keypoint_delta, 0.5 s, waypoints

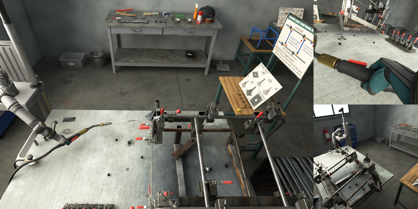R -594 1145 895, 34 82 45, 71 8 -69, 2, tips 8 31 101, 14 50 104, 4 41 101. Base. Camera 1198, 2 66 76, 100 -3 0

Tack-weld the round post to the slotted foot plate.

R501497501502502498495501504t508521491i503483493m500501501 B387482500
